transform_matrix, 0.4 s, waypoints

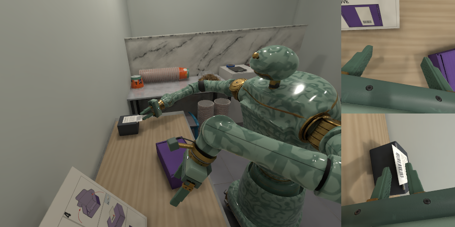R 700 -371 87, 87 47 -17, 20 -3 98, 27. L 653 221 154, 51 -8 -86, -35 -93 -12, 90. Base. Camera 723 533 567, -19 -86 -47, -97 24 -6
right matrix: -0.458 0.202 0.866 0.700 0.881 -0.027 0.473 -0.371 0.119 0.979 -0.166 0.087; gripper: 0.027
left matrix: 0.783 -0.352 0.512 0.653 -0.365 -0.928 -0.080 0.221 0.503 -0.125 -0.855 0.154; gripper: 0.090
base: 0.000 0.000 0.000

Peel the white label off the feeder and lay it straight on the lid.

right matrix: -0.458 0.200 0.866 0.714 0.881 -0.026 0.472 -0.363 0.117 0.979 -0.165 0.085
left matrix: 0.783 -0.352 0.512 0.653 -0.365 -0.928 -0.080 0.222 0.503 -0.124 -0.855 0.154
